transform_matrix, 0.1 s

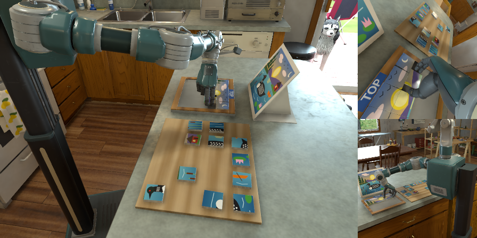R 571 -23 965, 6 15 -99, -38 -91 -16, 57, tips 15 9 124, 24 81 125, 6 81 125, -10 41 58, -22 41 54. Base. Camera 287 -835 1472, 15 80 -58, 98 -20 -2
matrix: 0.922 -0.382 0.055 0.571 -0.386 -0.911 0.147 -0.023 -0.006 -0.157 -0.988 0.965; gripper: 0.057; thumb: 0.015 0.009 0.124; index: 0.024 0.081 0.125; middle: 0.006 0.081 0.125; ring: -0.010 0.041 0.058; little: -0.022 0.041 0.054
base: 0.000 0.000 0.000

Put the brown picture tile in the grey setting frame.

matrix: 0.922 -0.381 0.062 0.575 -0.386 -0.910 0.151 -0.010 -0.001 -0.163 -0.987 0.964; gripper: 0.058; index: 0.024 0.083 0.125; middle: 0.006 0.083 0.125; ring: -0.010 0.040 0.064; little: -0.021 0.039 0.057
base: 0.000 0.000 0.001
